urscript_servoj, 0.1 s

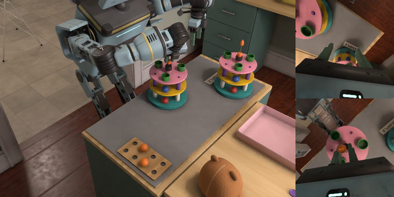R joints 128 18 -82 78 -53 101 -81, 462 -26 239, -41 24 -88, 51 86 0, 21. L joints 140 39 -86 103 111 -103 -98, 461 174 261, 2 0 -100, -25 97 0, 70. Torso joints 404. Base. Camera 1229 -957 1022, -53 55 -65, 72 69 -1
servoj([2.2421, 0.3109, -1.4267, 1.3685, -0.9190, 1.7576, -1.4116]) # right
rq_move(207) # right
servoj([2.4476, 0.6773, -1.5088, 1.7992, 1.9442, -1.7963, -1.7156]) # left
rq_move(93) # left
set_torso([0.404])
set_base([0.000, 0.000, 0.0000])

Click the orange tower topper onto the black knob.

servoj([2.2346, 0.3114, -1.4282, 1.3686, -0.9199, 1.7563, -1.4136]) # right
rq_move(255) # right
